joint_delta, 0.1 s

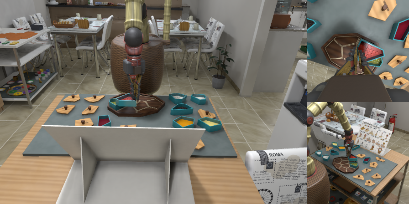R joints -6 20 36 96 0 27 -24, 545 56 104, -1 0 -100, 50 -87 0, 3. Torso joints 301. Base. Camera 1496 195 599, -87 -4 -48, -7 100 3

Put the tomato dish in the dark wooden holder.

R499503501498499497501497 B500500500
